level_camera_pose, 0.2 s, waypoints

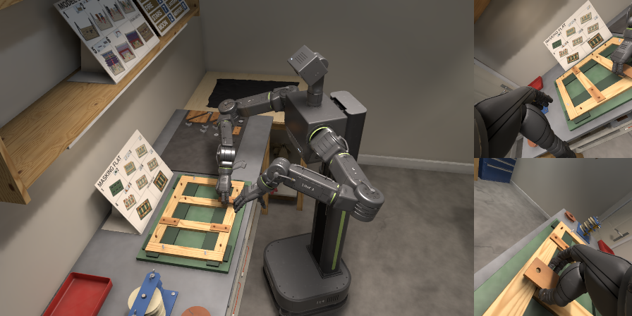R -81 1172 1260, 1 100 0, -20 0 -98, 33, tips 13 16 105, 20 61 106, 5 61 105, -9 36 47, -18 35 43. L 17 959 988, 0 100 0, 100 0 -2, 81, tips 13 10 103, 18 -89 104, 3 -90 105, -11 -90 102, -24 -88 86. Base. Camera 1243, -2 60 80, 100 3 0
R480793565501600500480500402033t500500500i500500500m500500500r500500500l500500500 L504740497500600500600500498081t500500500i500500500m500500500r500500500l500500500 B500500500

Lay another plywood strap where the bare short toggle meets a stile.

R480795565503600499480499402019t500517496i498492498m500492497
